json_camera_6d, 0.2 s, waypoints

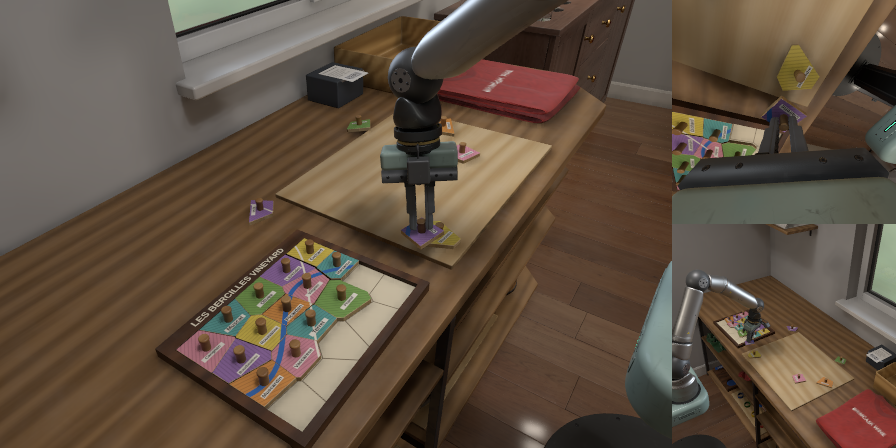R 135 -5 792, 10 91 41, 98 -3 -19, 14. Camera 555, -4 -80 -60
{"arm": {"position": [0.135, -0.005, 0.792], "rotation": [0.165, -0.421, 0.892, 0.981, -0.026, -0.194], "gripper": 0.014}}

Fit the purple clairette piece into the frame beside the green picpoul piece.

{"arm": {"position": [0.109, 0.004, 0.780], "rotation": [0.427, -0.361, 0.829, 0.904, 0.164, -0.394], "gripper": 0.001}}
